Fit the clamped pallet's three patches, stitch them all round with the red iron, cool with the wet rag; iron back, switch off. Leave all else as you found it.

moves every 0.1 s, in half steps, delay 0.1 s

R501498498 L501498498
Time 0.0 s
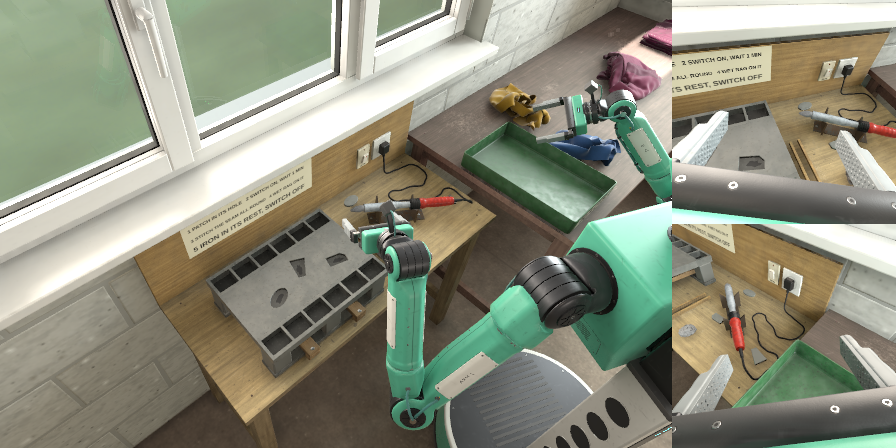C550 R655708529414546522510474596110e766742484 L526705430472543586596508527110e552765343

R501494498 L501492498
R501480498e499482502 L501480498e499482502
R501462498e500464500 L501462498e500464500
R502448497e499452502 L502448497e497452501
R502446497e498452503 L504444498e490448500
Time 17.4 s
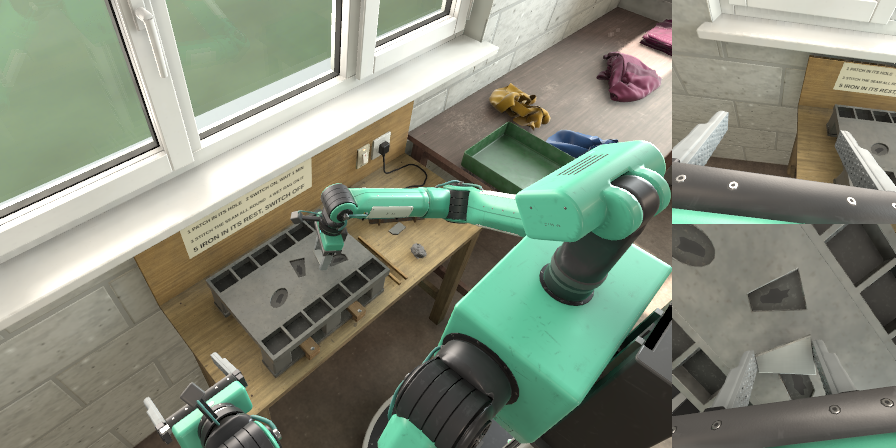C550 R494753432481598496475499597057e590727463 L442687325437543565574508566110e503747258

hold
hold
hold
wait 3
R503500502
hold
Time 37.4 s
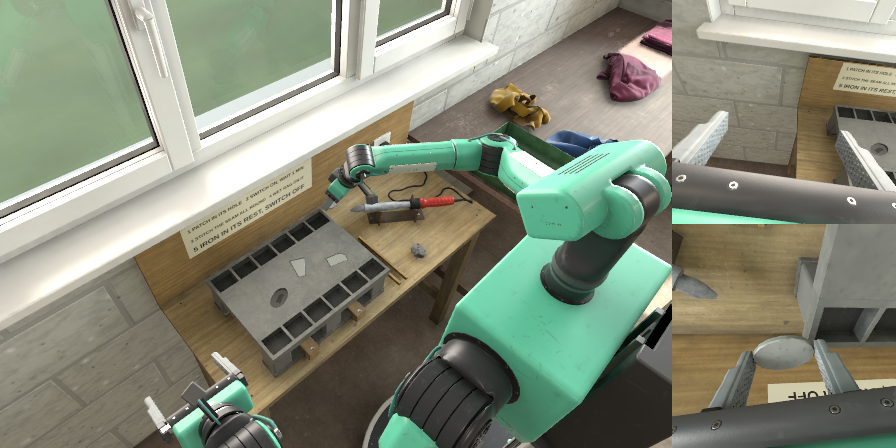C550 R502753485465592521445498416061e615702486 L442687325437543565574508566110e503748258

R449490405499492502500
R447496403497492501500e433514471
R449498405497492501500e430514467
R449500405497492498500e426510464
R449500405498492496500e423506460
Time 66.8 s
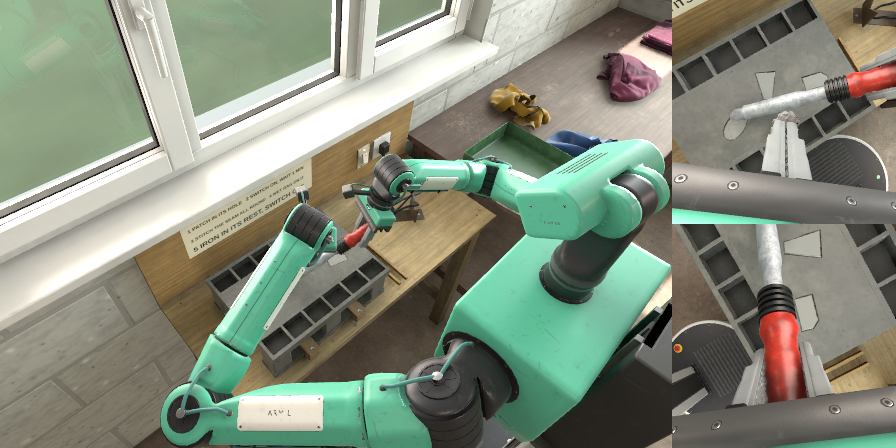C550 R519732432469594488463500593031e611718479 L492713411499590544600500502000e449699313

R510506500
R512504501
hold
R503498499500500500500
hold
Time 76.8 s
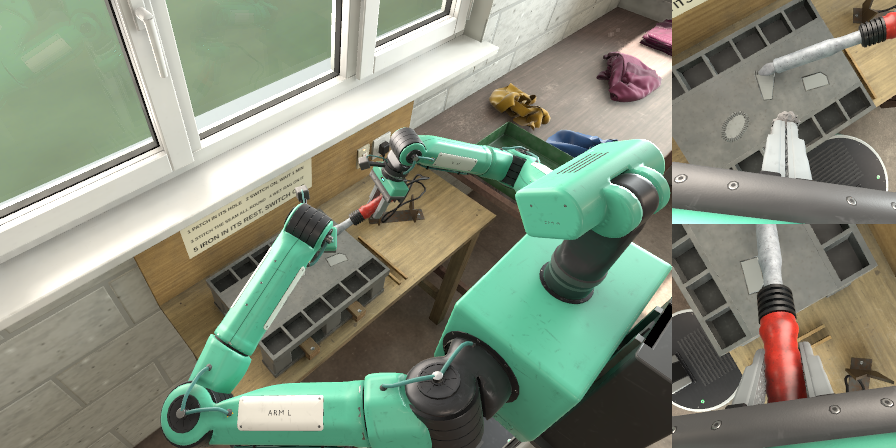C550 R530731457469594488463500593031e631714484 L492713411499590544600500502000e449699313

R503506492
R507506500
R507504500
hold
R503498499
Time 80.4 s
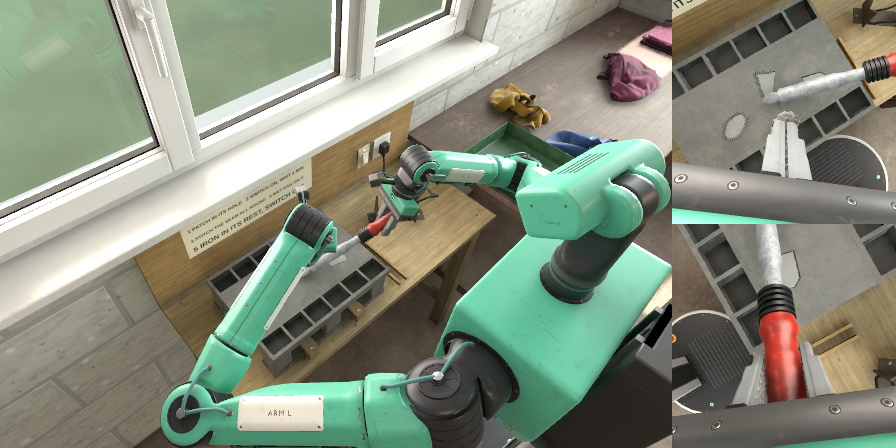C550 R536734445467593486463500593031e636717483 L492713411499590544600500502000e449699313

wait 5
R501486498
R504478501
R514478507
R526488515
R524500514
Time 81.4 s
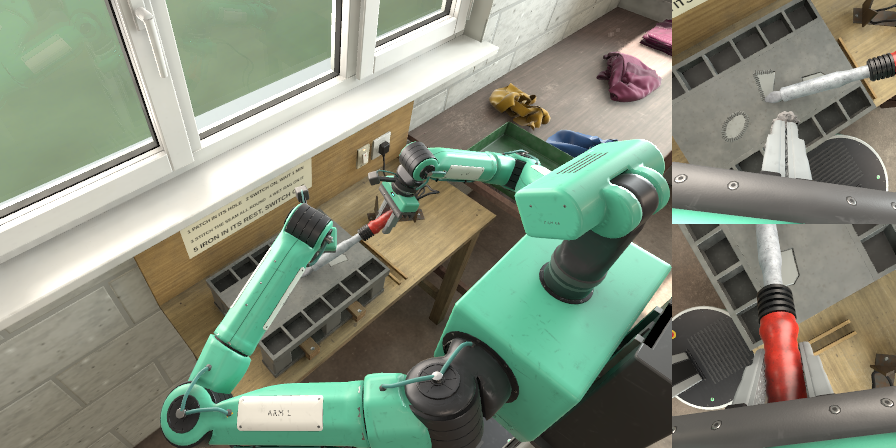C550 R538731446469594487463500593031e637715484 L491713411499590544600500502000e449699313

R517508507
R506508499
R501504498
R501502498
hold
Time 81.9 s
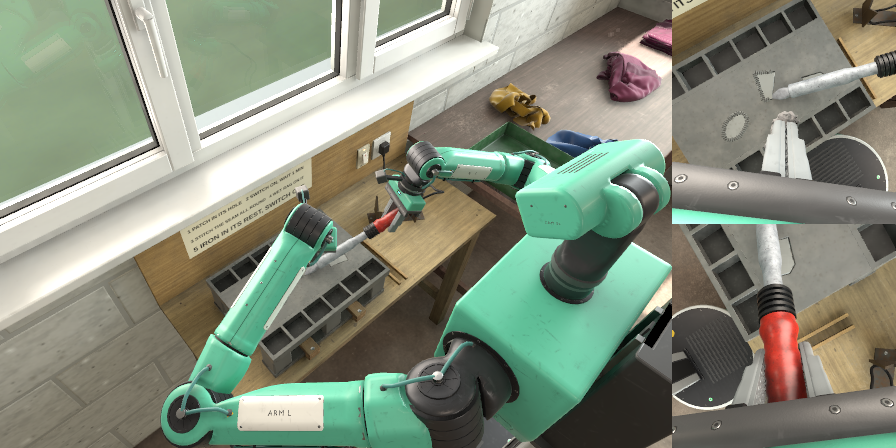C550 R540734448467594487463500593031e641715483 L492713411499590544600500502000e449699313

hold
R500494500
R499486502
R498478503
R495480518
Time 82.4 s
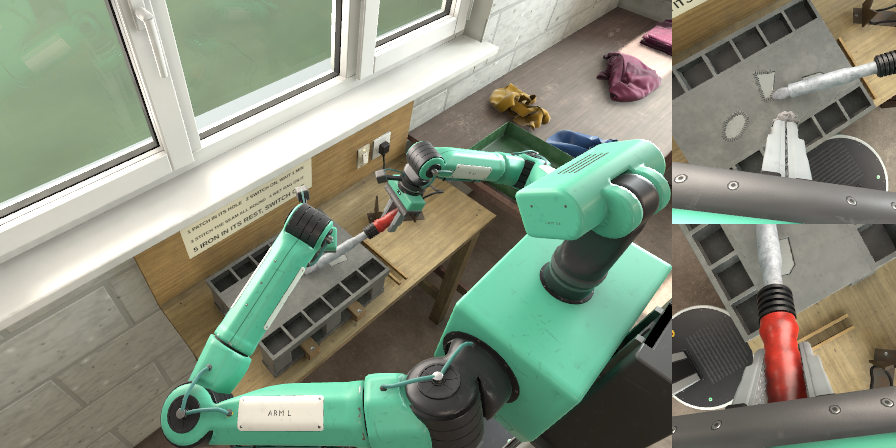C550 R540733448468594487463500593031e640715484 L492713411499590544600500502000e449699313

R495488533
R501500527
R505508513
R504508501
R503504499
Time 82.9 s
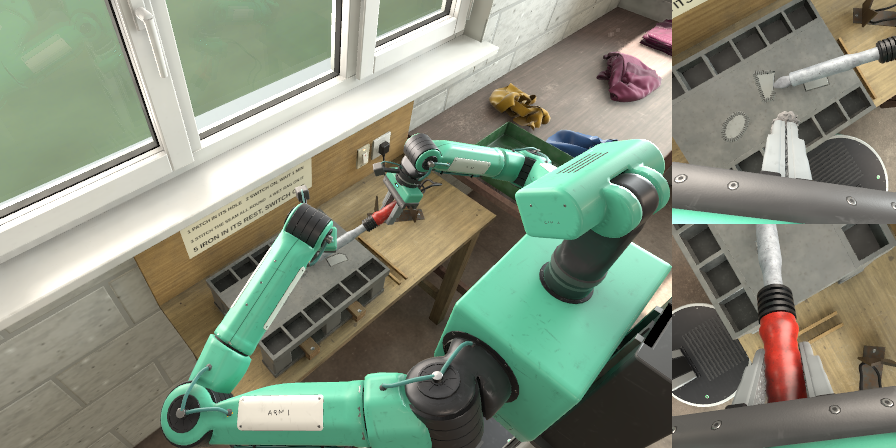C550 R540733454468594487463500593031e642714484 L492713412499590544600500502000e449699313

hold
hold
hold
R501496498
R500486500
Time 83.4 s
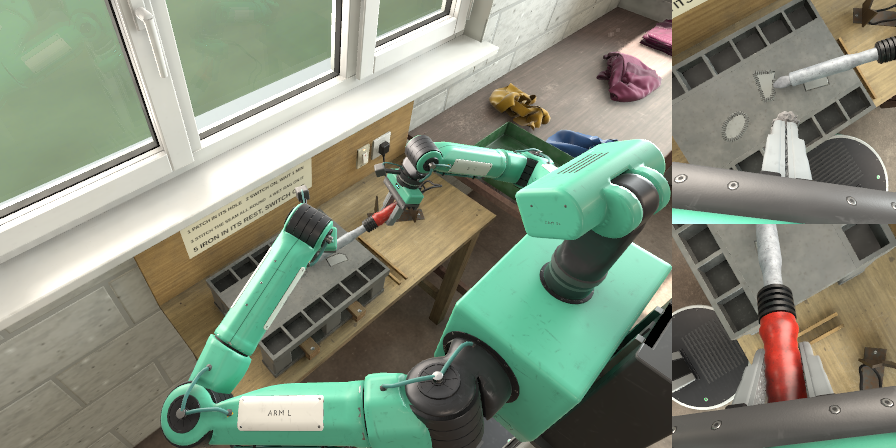C550 R540734454467594487463500593031e643714484 L492713411499590544600500502000e449699313

R498478503
R495480518
R493488532
R499500526
R505508511
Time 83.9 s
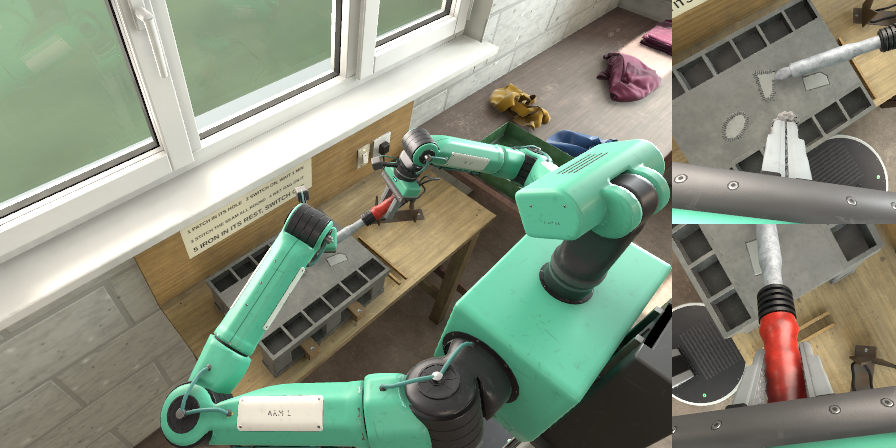C550 R539732459469594487463500593031e642712485 L492713412499590544600500502000e449699313

R506508502
R504504501
hold
hold
hold
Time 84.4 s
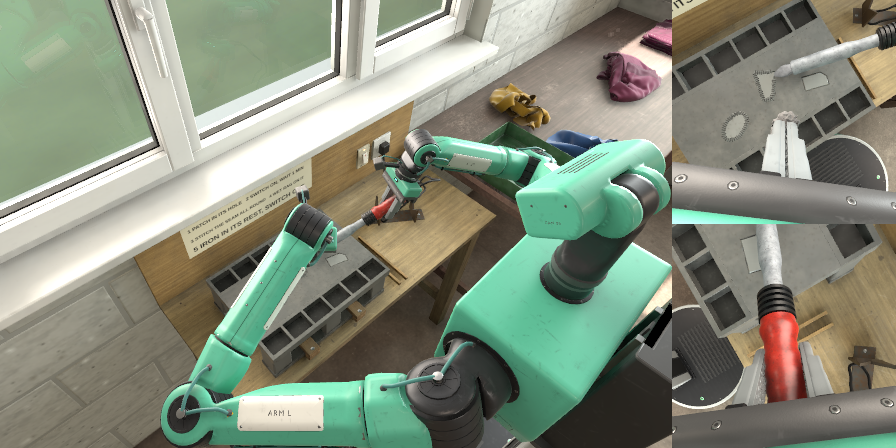C550 R540734460467594487463500593031e644713484 L492713411499590544600500502000e449699313

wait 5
R508482498
R519470501
R551474503
R582488508
R601498511
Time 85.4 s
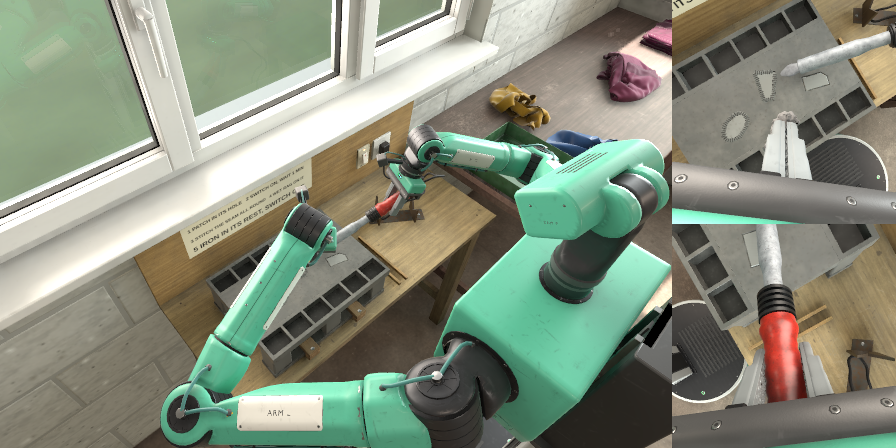C550 R547731461469594487463500593031e654710484 L491713411499590544600500502000e449699313

R600498510
R580498506
R555498504
R529504503
R513510502
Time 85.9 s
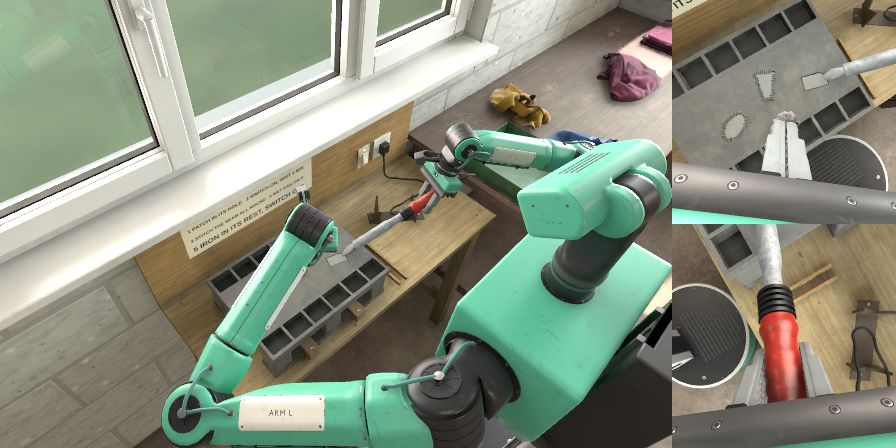C550 R567731463468594487463500593031e675703480 L492713411499590544600500502000e450699313

R504510501
R501504498
hold
R501498498
hold
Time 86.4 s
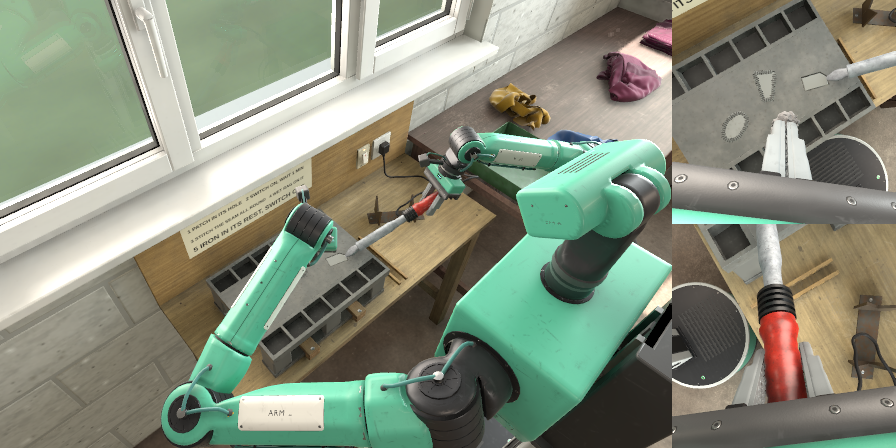C550 R568734464467594487463500593031e677703480 L492713412499590544600500502000e450699313

hold
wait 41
R498486499
R493478500
R479480505
R470490511
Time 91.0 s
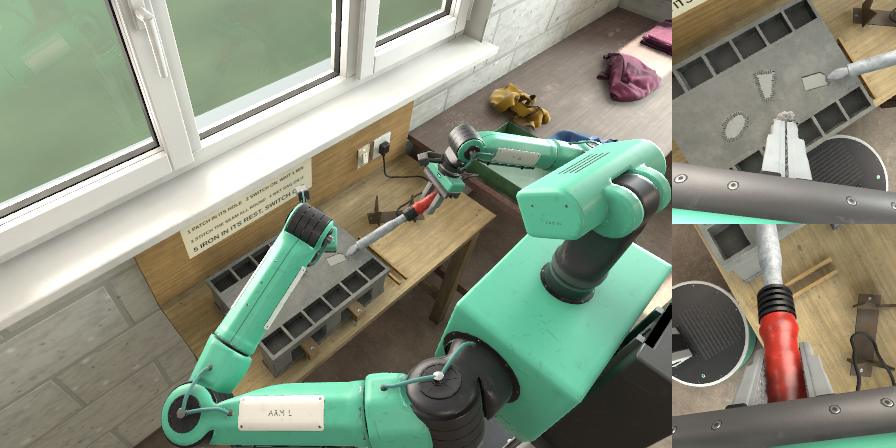C550 R567732464469594488463500593031e673703481 L492713412499590544600500502000e450699313

R480500508
R498506503498500506500
R506506499
R506504499
hold
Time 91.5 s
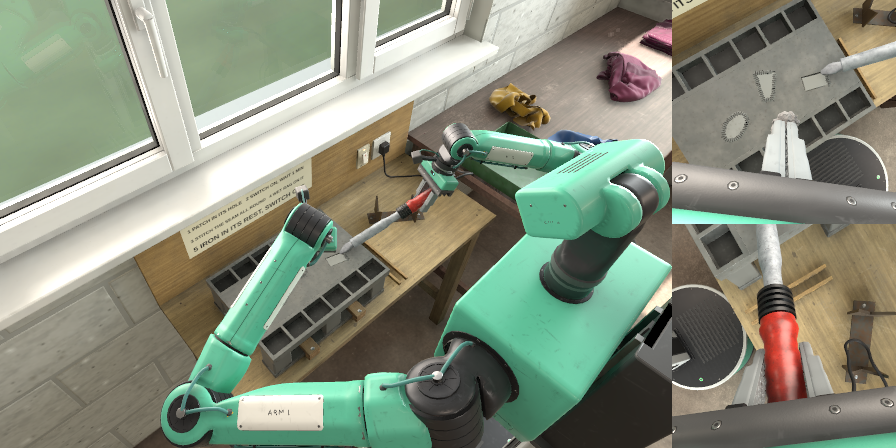C550 R564734466467594487463500593031e673705481 L492713412499590544600500502000e449699313

R501498498500500500500
hold
R501496496
R497488493
R490478493
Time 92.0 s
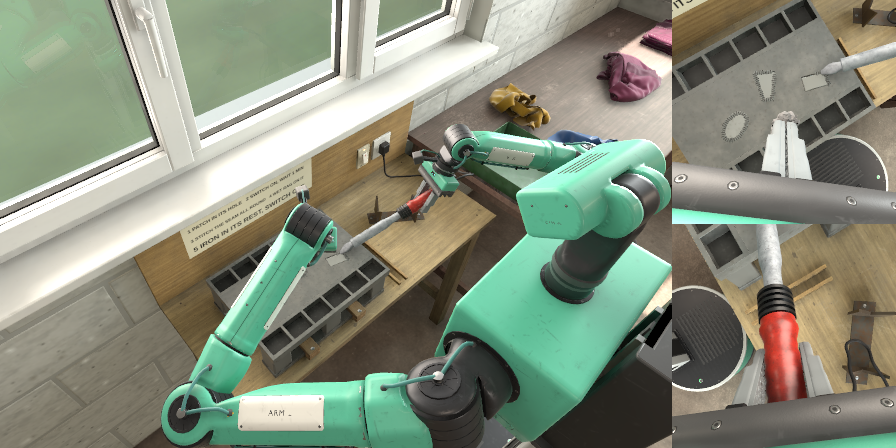C550 R564733466467594487463500593031e673705481 L492713412499590544600500502000e450699313

R472480488
R456488482
R469500486
R491508492
R507508497
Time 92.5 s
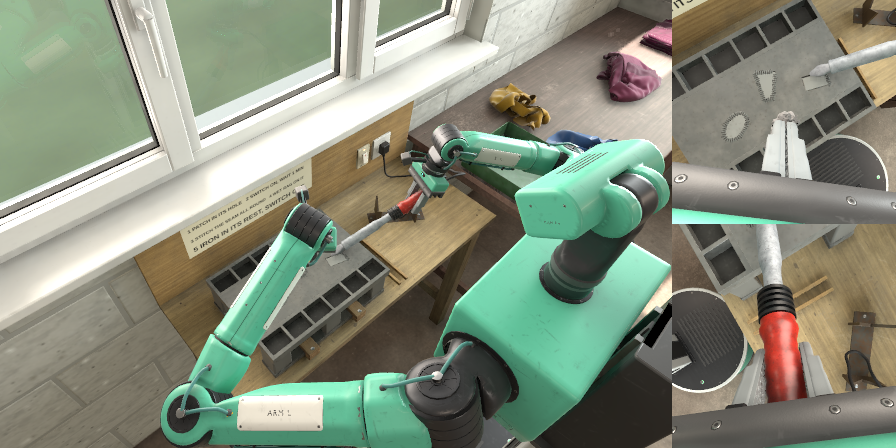C550 R558733464469594487463500593031e664708483 L491713412499590544600500502000e450699313

R508504498
R506500499
hold
hold
hold
hold
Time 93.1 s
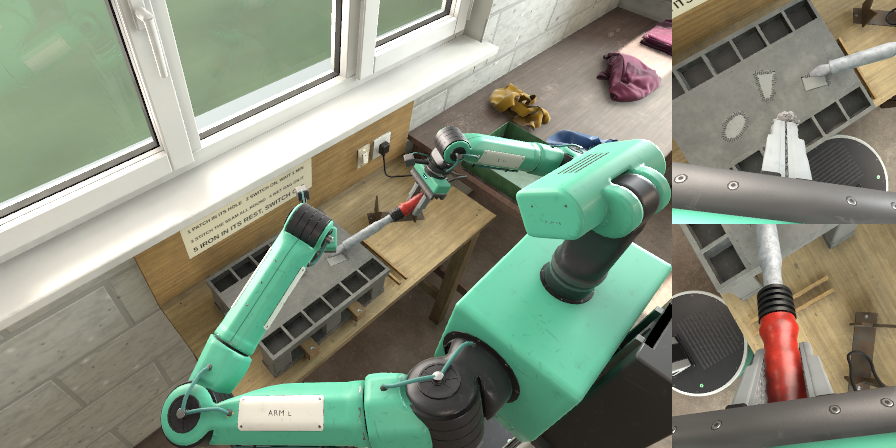C550 R559734464467593487463500593031e666708482 L492713412499590544600500502000e449699313

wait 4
R498486496
R491478492
R476480479
R466488472
R479498478
R497506491
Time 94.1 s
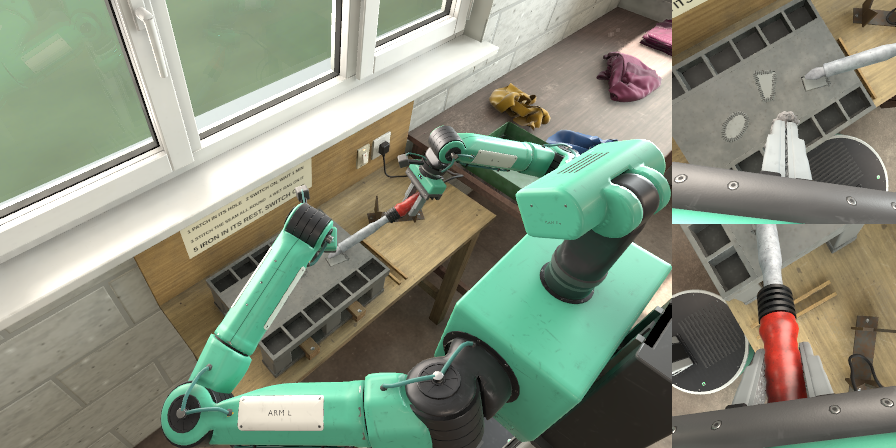C550 R555732461469594488463500593031e659709483 L492713412499590544600500502000e450699313

R507508500
R507504500
R504502501
hold
hold
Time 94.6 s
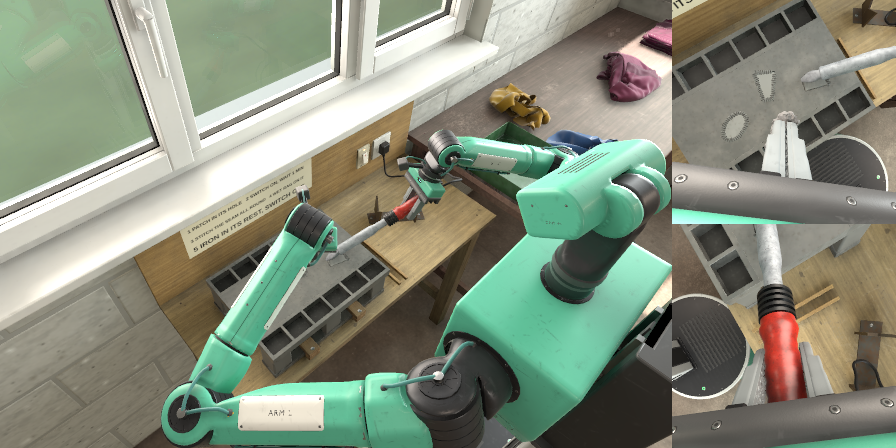C550 R555734460467593486463500593031e661710483 L492713411499590544600500502000e449699313

R502494497
R502486494
R502478489
R506480473
R511488459
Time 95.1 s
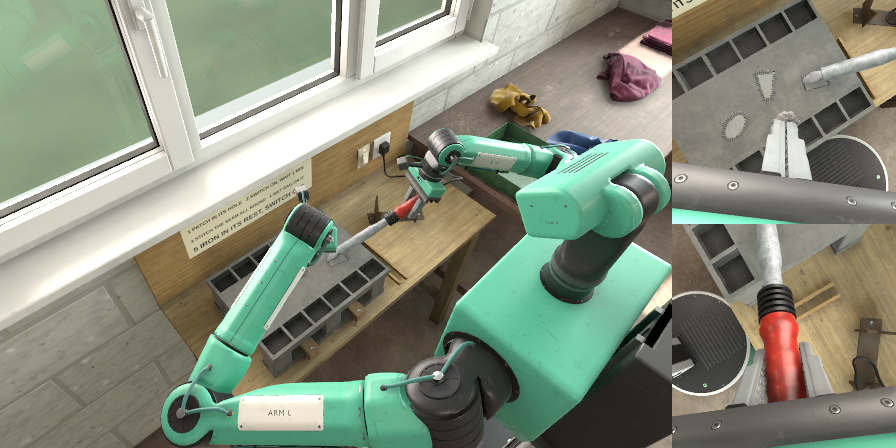C550 R555732459469594488463500593031e659710483 L492713412499590544600500502000e450699313

R514500469
R511508488
R507508500
R504506501
hold
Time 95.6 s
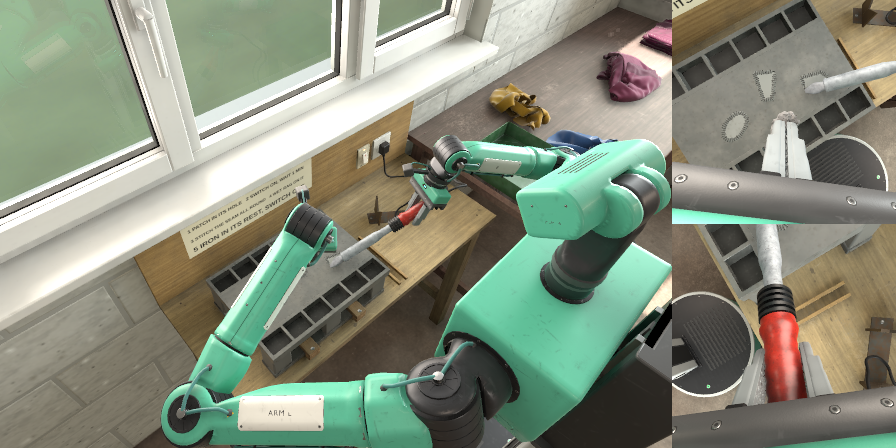C550 R557734454467593487463500593031e662710482 L492713412499590544600500502000e449699313

hold
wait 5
R501496498
R501486498
R506478499
R518480505
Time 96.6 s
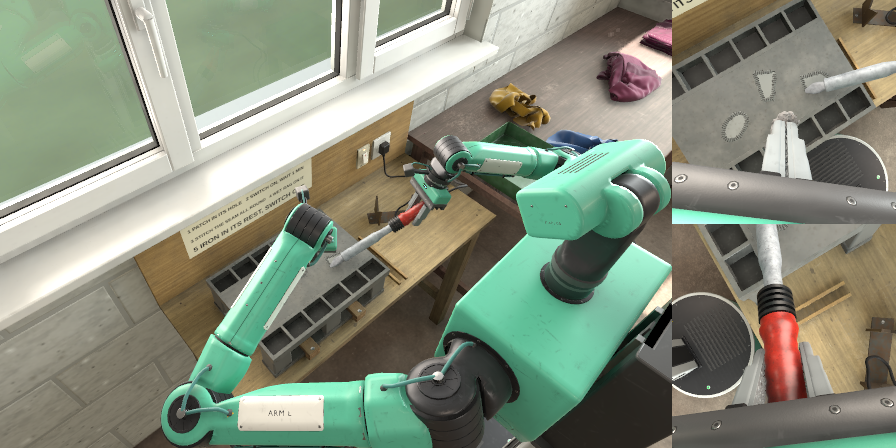C550 R558733455467594487463500593031e662710482 L492713412499590544600500502000e450699313

R530488509
R530500509
R518506505
R506508502
R500504500
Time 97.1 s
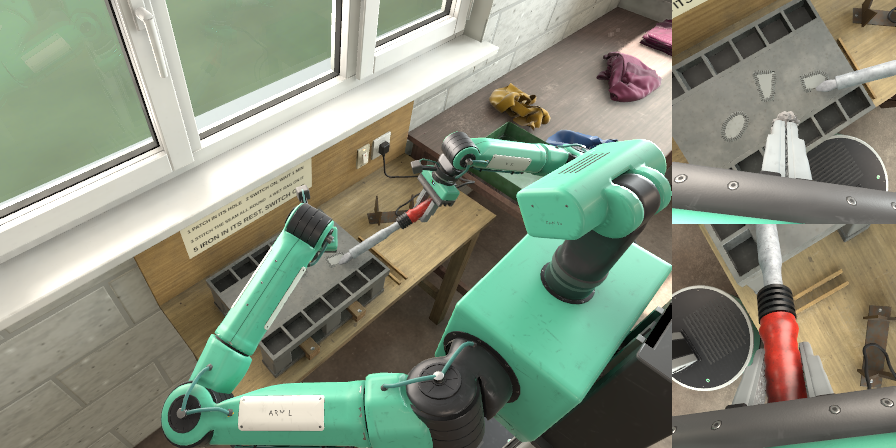C550 R563733457468594487463500593031e668707481 L492713411499590544600500502000e449699313

R500500500
hold
R501498498
R501496498
R501486498
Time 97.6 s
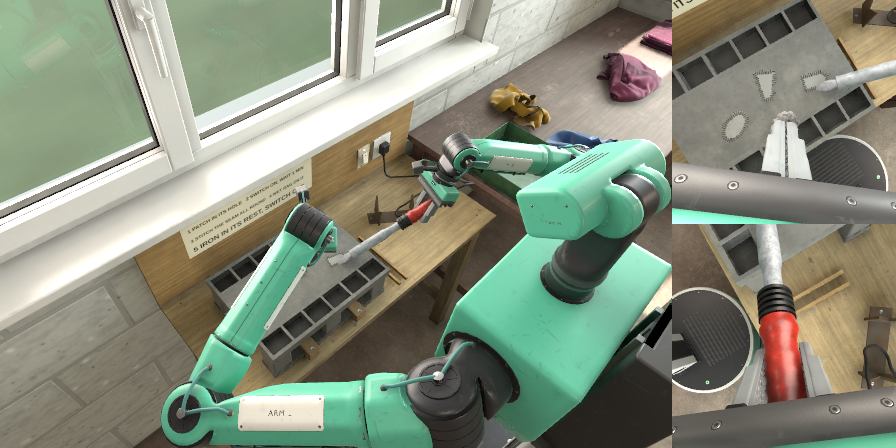C550 R563734457467593486463500593031e670707481 L492713412499590544600500502000e450699313

R504478501
R517480507
R529490510
R529500508
R517506504
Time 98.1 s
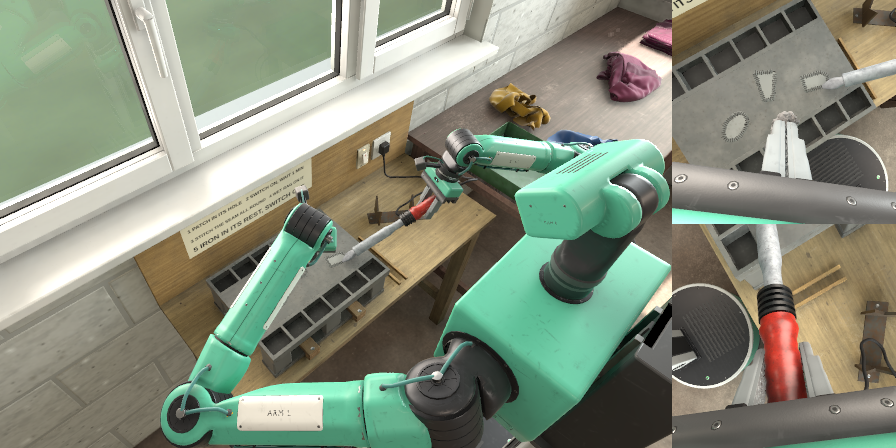C550 R566732459468594487463500593031e673704481 L492713412499590544600500502000e450699313

R506508502
R502506501
hold
hold
hold
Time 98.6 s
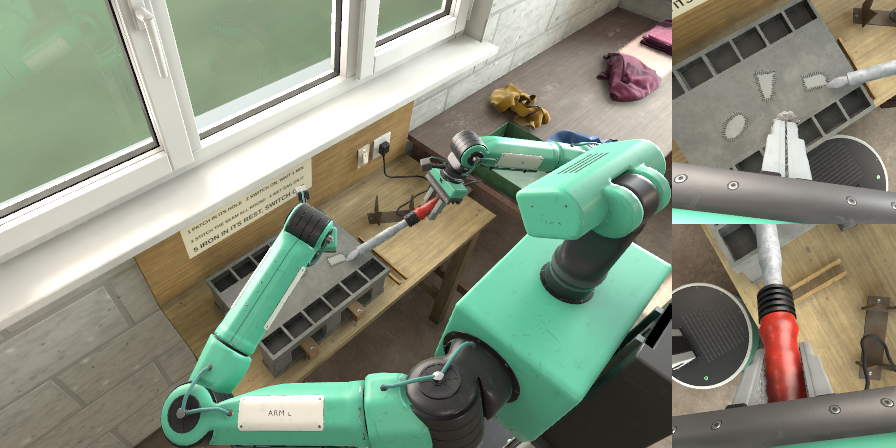C550 R569734460467593486463500593031e677703479 L492713412499590544600500502000e449699313

hold
hold
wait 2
R492482497
R477468499
R440474500
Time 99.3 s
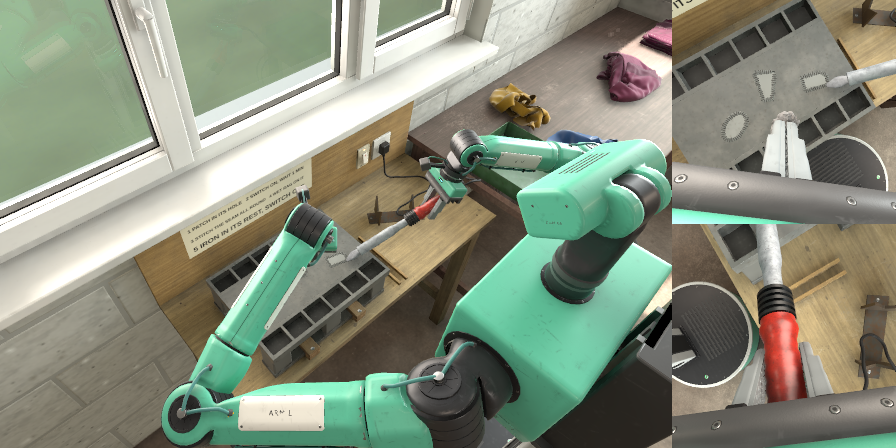C550 R567731460469594488463500593031e673704481 L492713412499590544600500502000e450699313

R407488502
R392498502
R394498503
R416496503 L502498497
R440496500
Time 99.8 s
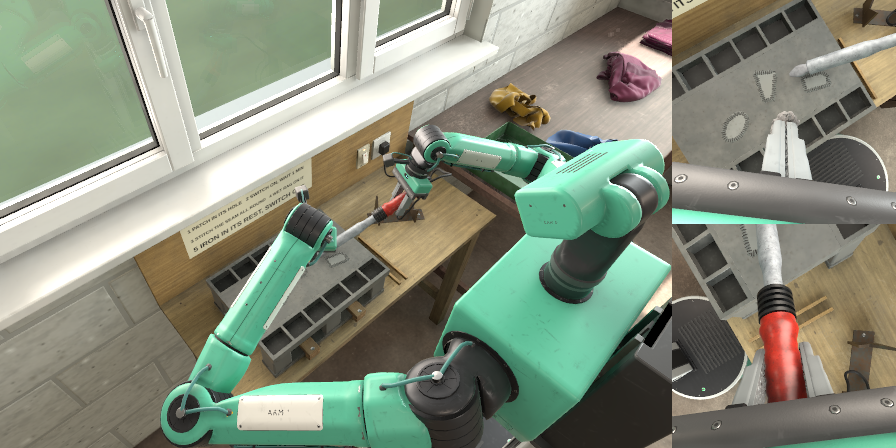C550 R542731461469594488463500593031e645712485 L492713412499590544600500502000e449699313

R473502501
R496508499
R507508500
R506506499
hold
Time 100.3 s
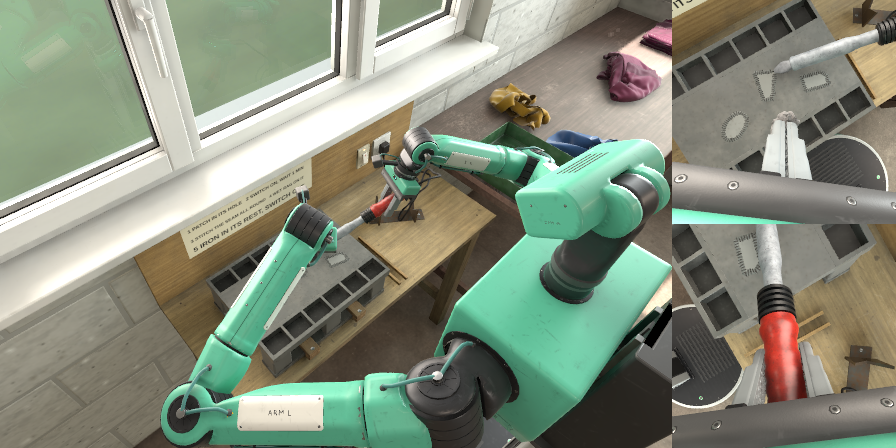C550 R539734462467594487463500593031e644713484 L492713411499590544600500502000e450699313

hold
hold
hold
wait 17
R493476495 L505514506
R489456495499502502500 L512532518498498499500
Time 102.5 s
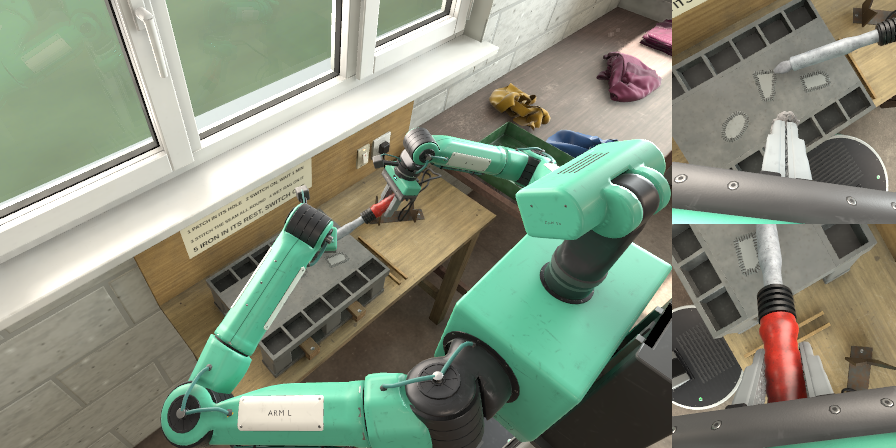C550 R539733462468594487463500593031e643713484 L492714412499590544600500502000e450699313

R489444509492510512500 L520554531498496499500
R502448528484518523500 L525568541499494502500
R521460551481524528500 L532576546499494502500
R534472564481524528500 L532580549500492500500
R541482574482522529500 L531582547500492500500
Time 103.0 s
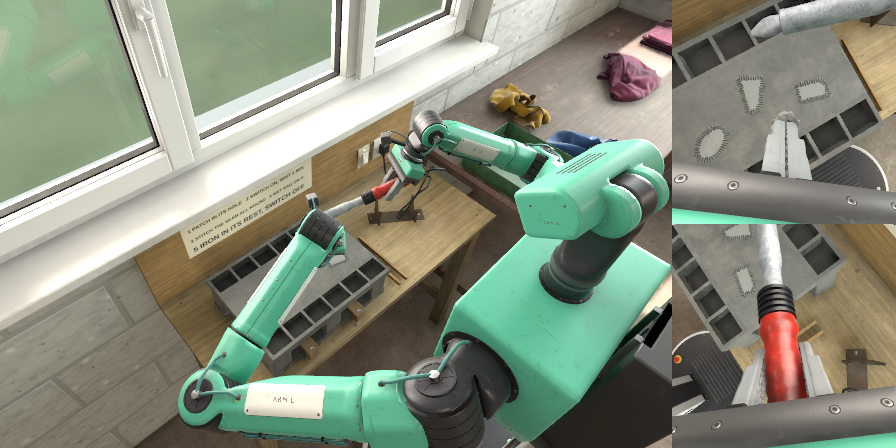C550 R541722471452586482477507597031e654711484 L498732423497590543600500507000e454709324

R545484584486518531500 L528582548500492500500
R550484590491514530500 L525578541500494500500
R555486593498512528500 L521574534500496500500
R560488589504508522500e570484475 L512560518500498500500
R567488582509504518500 L508544506
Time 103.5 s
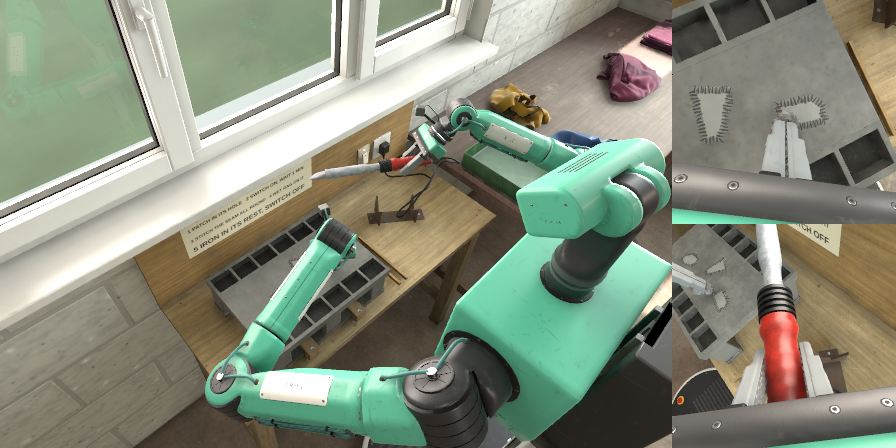C550 R553720493432572483486510598031e674709478 L504751433495591542599500511000e460719331

R580492567513502513500 L522524507
R592496553510502510500 L542506517
R602498538507502505500 L556500524
R606500526505502503500 L551500528
R597500513503500502500e574352466 L526500530
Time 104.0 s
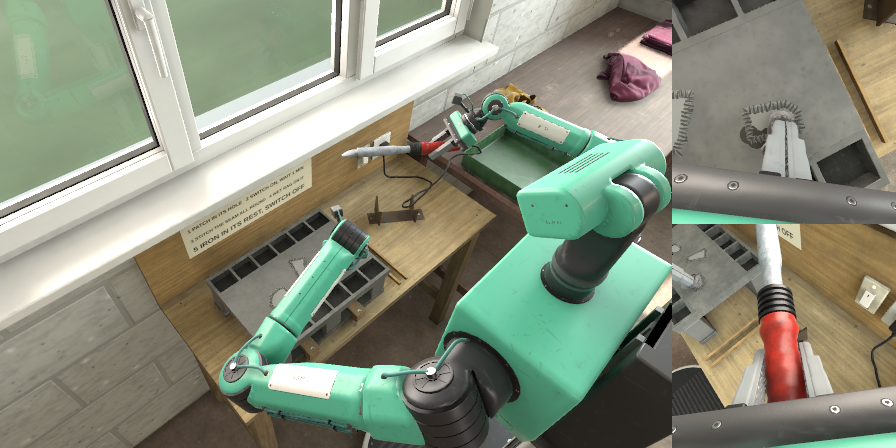C550 R577720508427568489487501599031e696696470 L512756438495591542599500512000e465723337

R588500506e547316474 L497500532500500500500
R570524504e521356480 L471500521
R552562509e507448490 L453502502
R526600501e495528507 L445500484
R507610500 L442500475
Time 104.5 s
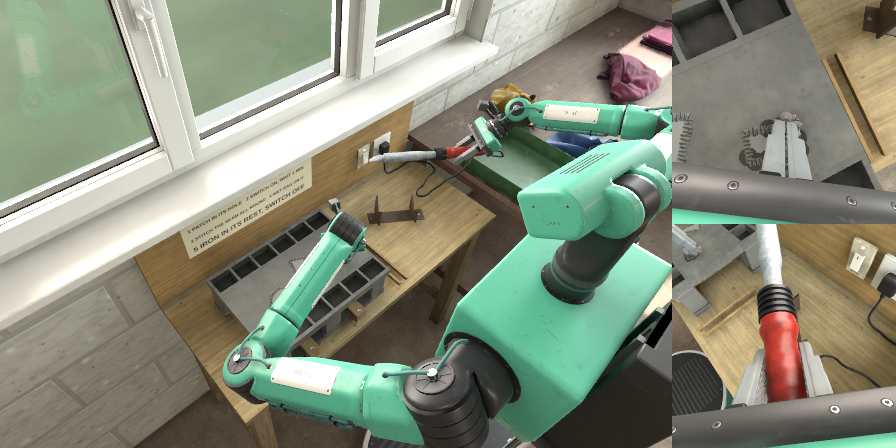C550 R596734511428569490486500599031e707665464 L507756442495591542599500512000e465722339

R495606497 L462500464
R483600496498502506500 L492500451
R476586493 L494494452
R476564493 L458484469
R481538496500498507500 L424486484
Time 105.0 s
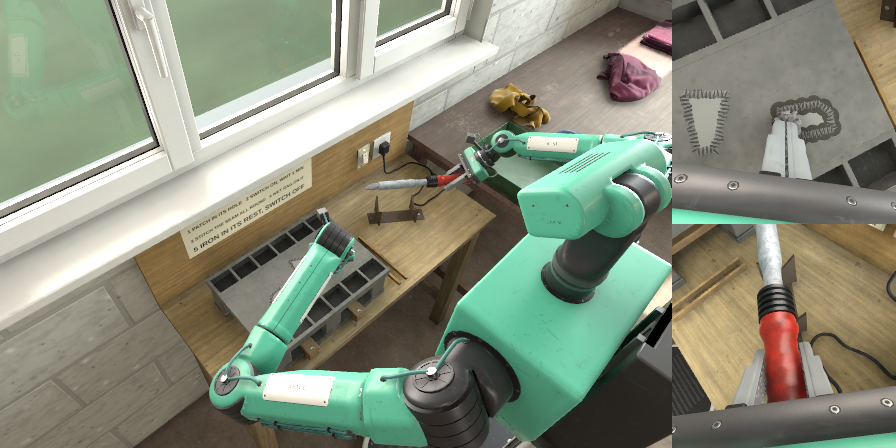C550 R593758511429569491488500599031e705684466 L502755434495591542599500511000e462721331

R491514496 L409504491
L428514506
R498492496499500509500 L461508532
L479502539
L473500518
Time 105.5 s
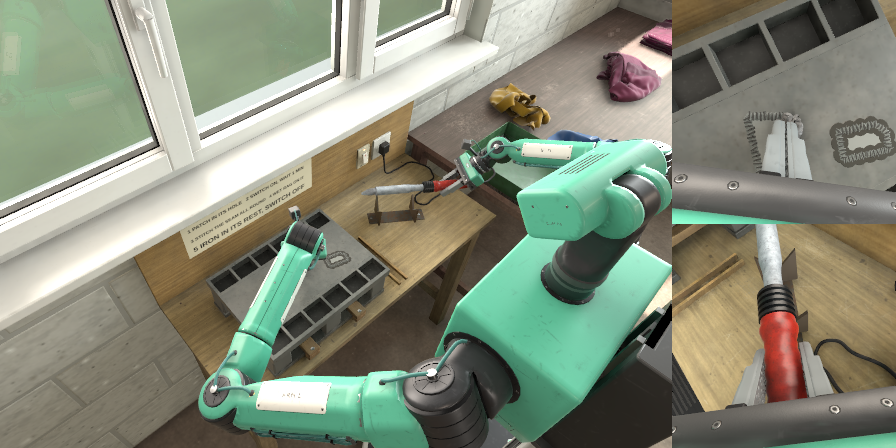C550 R592762510428568490487500599031e703690466 L484756438495591542599500511000e459717327

L462500496
L457500485
L475500473
L502500455
L525502442
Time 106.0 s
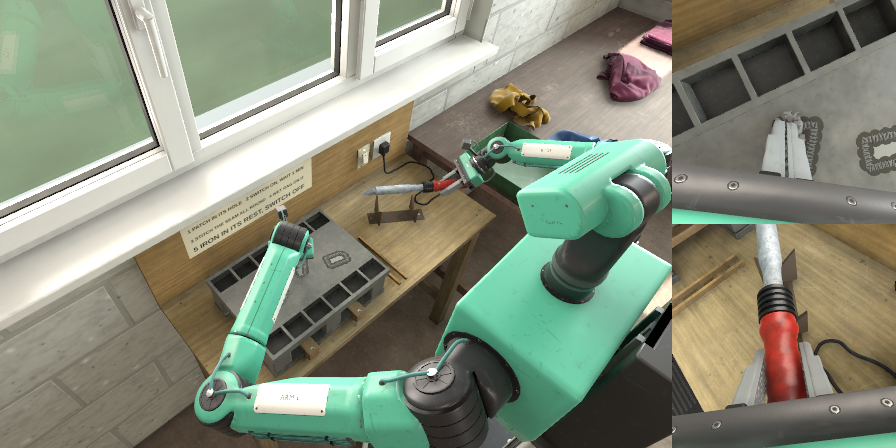C550 R592762511428568490487500599031e703690466 L478755433495591542599500511000e457716321

L533502438
L535502452
L532500478
L525502510e503502524
L513502541e506500548
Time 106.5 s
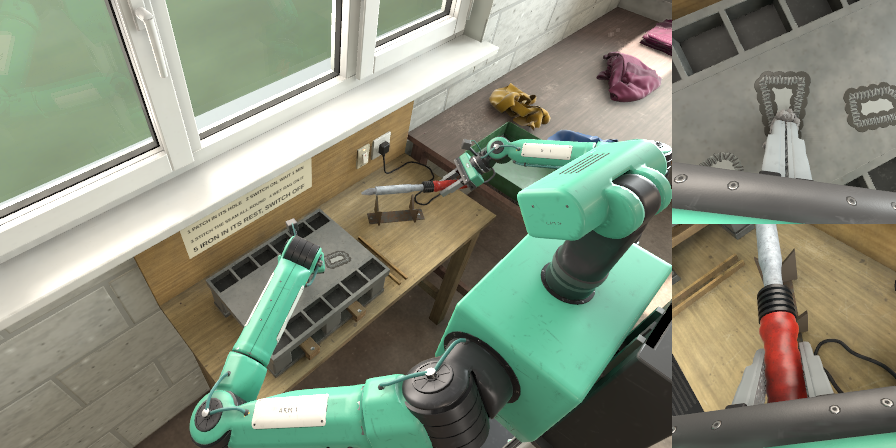C550 R592762510428568490487500599031e703690466 L485755425495591542599500512000e457717315

L492494526
L466484472
L446486427
L440504411
L448514428
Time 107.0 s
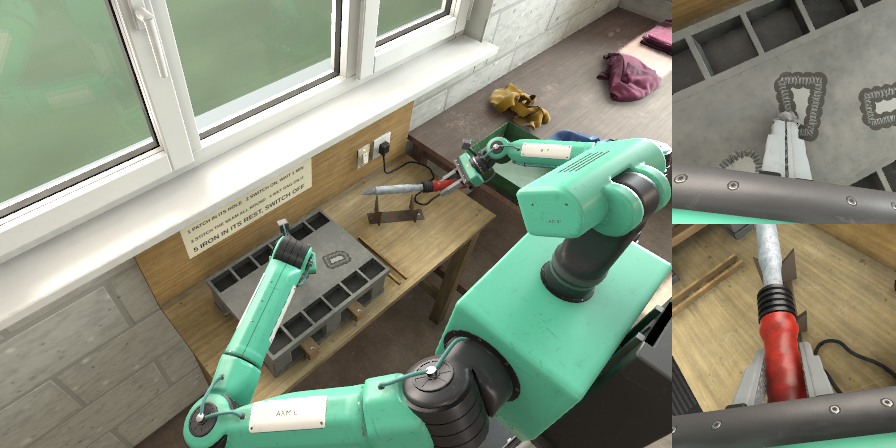C550 R591762510428568490487500599031e703690466 L477754421495591542599500512000e455714312

L457510461
L465504476
L467502470
L474502456
L482502449
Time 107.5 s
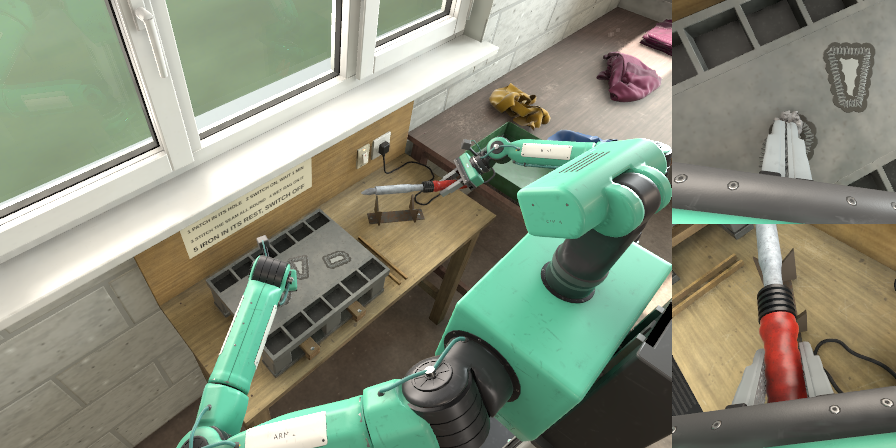C550 R592762511428568490487501599031e703690466 L467755410495591542599500511000e454711297

L495502451
L508502457
L521502473
L530502491
L535502512
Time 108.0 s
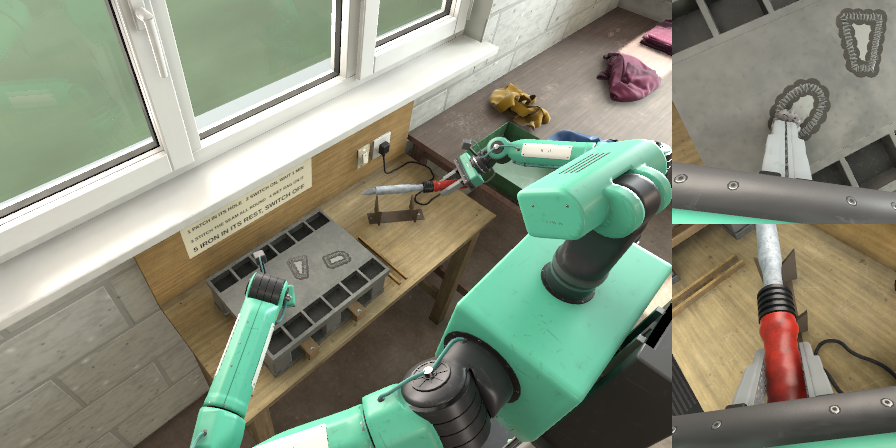C550 R592762510428568490487500599031e703690466 L469755401495591542599500512000e455708287

L534502528
L531500540
L522500549e497516558
L509502547
L495502540
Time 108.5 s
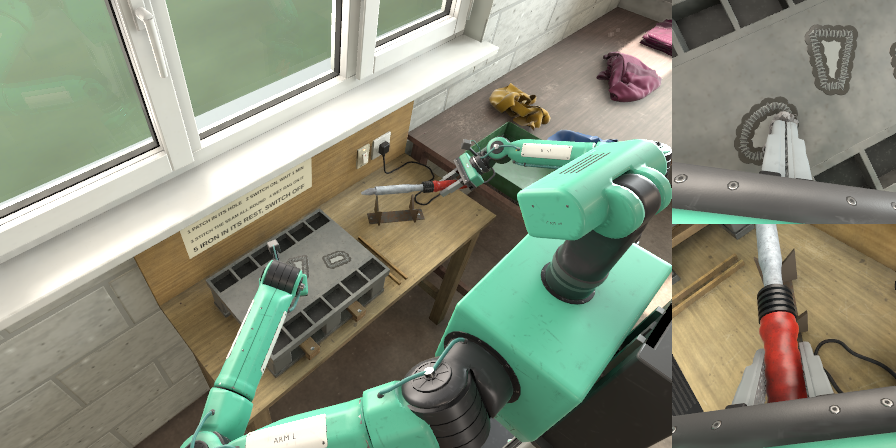C550 R592762511428568490487500599031e703690466 L475755411495591542599500511000e454712298

L492490526
L499472512
L518450502502502501500
L547430498502508501500
L567422497503510499500
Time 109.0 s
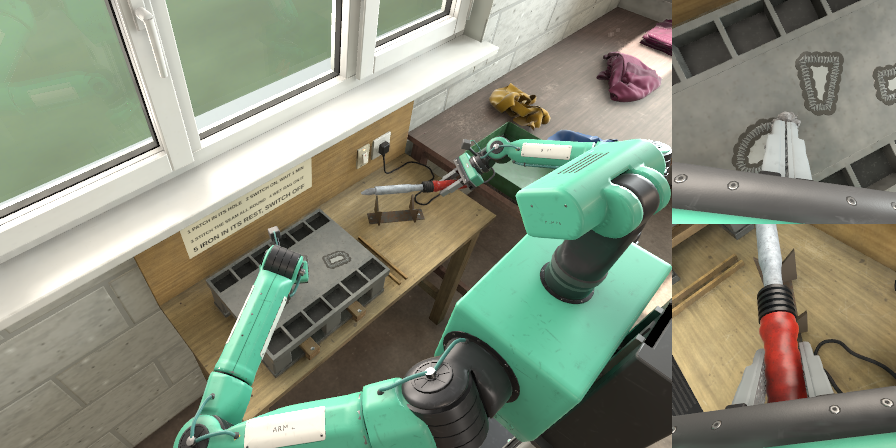C550 R591762511428568490487500599031e703690466 L476748414495591542599500510000e454711302

L573422499503512499500
L566432499501510498500
L550446498500508500500
L531466497
L512486496
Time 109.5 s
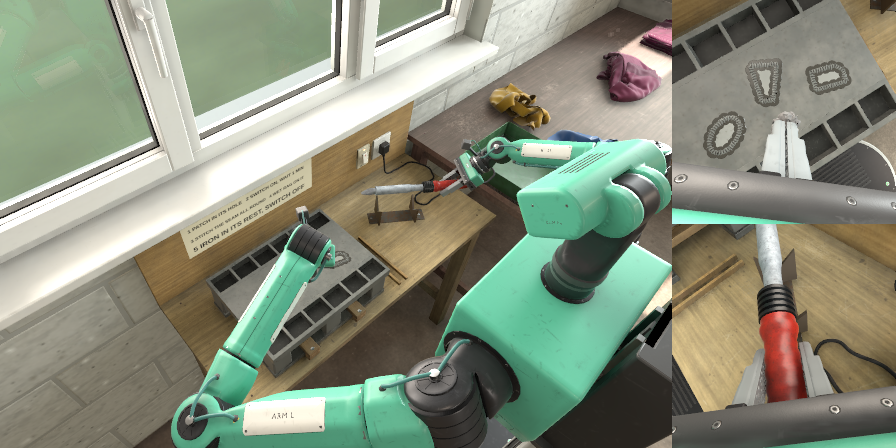C550 R592762511428568490487501599031e703690466 L492732414499590543600500502000e452707310

hold
L501498496501502498500
hold
hold
L501500498
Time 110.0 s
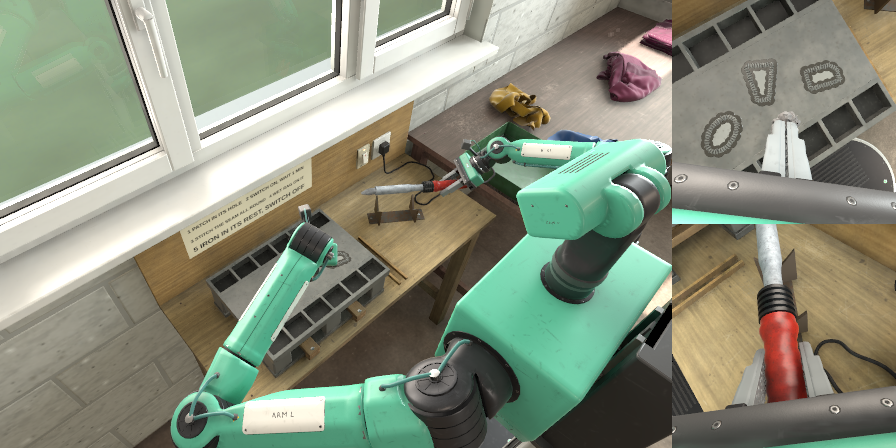C550 R592762511428568490487500599031e703690466 L493731414500590544600500501000e452706311

hold
R497492498
hold
hold
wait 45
R488512497 L518502510
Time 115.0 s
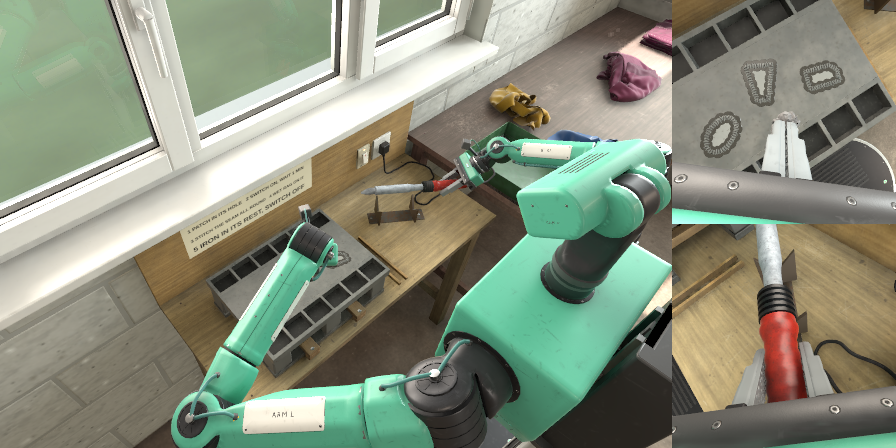C550 R591762511428568490487500599031e703690466 L493731414500590544600500501000e452707311

R477532494 L537508523500498500500
R467556495 L562518540
R465564495 L579524551499498502500e523524591
R473556494e471568497 L589526558499498502500e531524604
R486536495e482546495 L590524559500496500500
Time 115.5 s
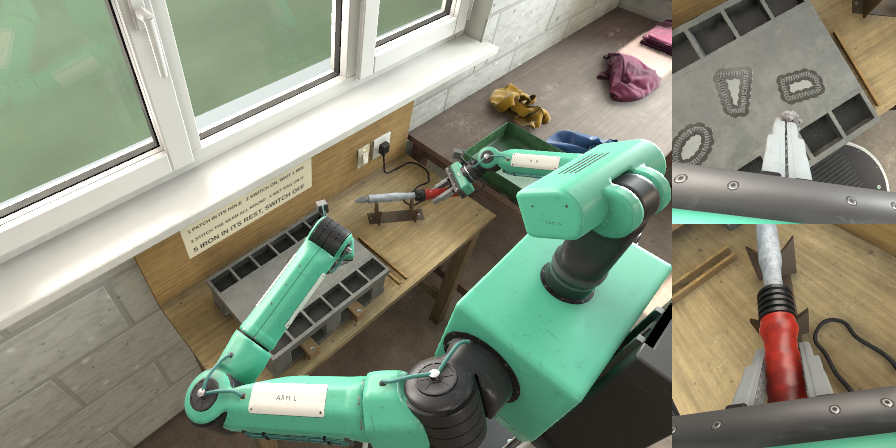C550 R586773510428569490487501599031e698702466 L504735422499590543600500502000e455711325

R495522497e489530495 L591526558
R498514496503500499524e492522494 L590526556500498500500
R498506496e495514497 L590526556500498500500
L588528555500496500500
L587534557
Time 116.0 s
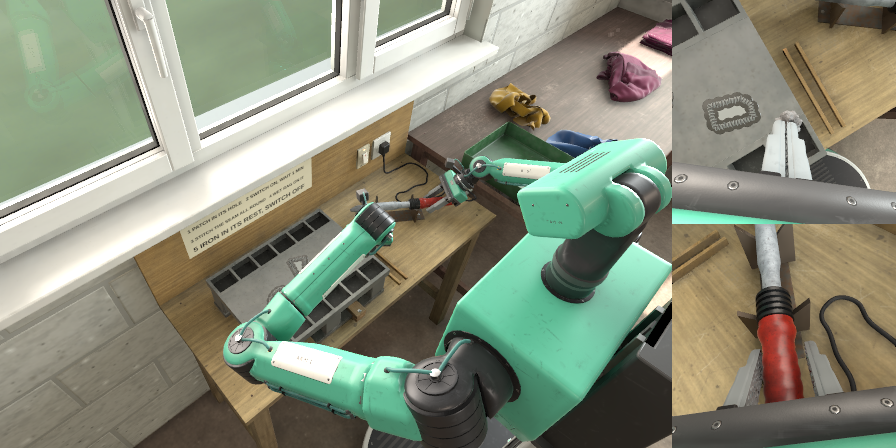C550 R583780510429569491487499599055e695708466 L530743440498591542600500505000e471718355

L587538557
L586542554500498500500
L583546552
L582550551503498499500
L579552551503498499500
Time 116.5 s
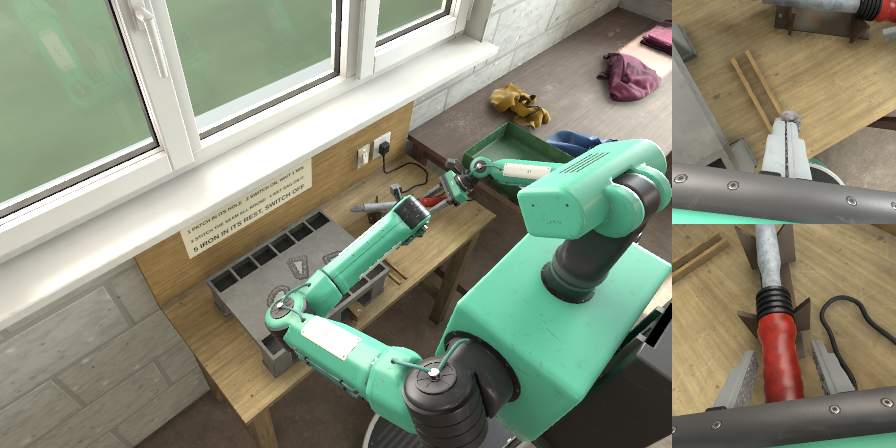C550 R583780510428569490487500599055e696709466 L551753454497591541600500507000e486723370

L580558550
L575562546500498500500
L561574539
L544580528501498498500
L523572513
